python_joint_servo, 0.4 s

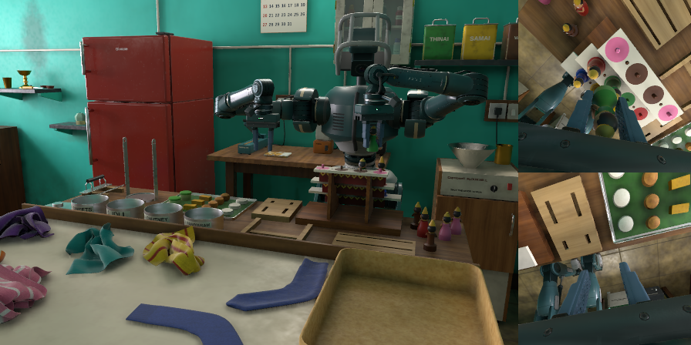R joints 94 72 -73 125 -77 105 -125, 344 -293 212, 0 0 -100, -1 -100 0, 42. L joints 112 30 -91 101 110 -97 107, 419 94 260, 0 1 -100, 58 -81 -1, 33. Torso joints 328. Base. Camera 1822 228 475, -92 -33 -22, -34 94 1
right.servo_j([1.632, 1.259, -1.283, 2.189, -1.350, 1.837, -2.174])
right.gripper.move(0.042)
left.servo_j([1.953, 0.529, -1.581, 1.760, 1.926, -1.696, 1.873])
left.gripper.move(0.033)
torso.move(0.328)
base.move(0.000, 0.000, 0.000)

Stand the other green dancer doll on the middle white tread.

right.servo_j([1.632, 1.259, -1.282, 2.189, -1.349, 1.837, -2.173])
left.servo_j([1.862, 0.314, -1.610, 1.675, 1.849, -1.594, 1.972])
left.gripper.move(0.001)
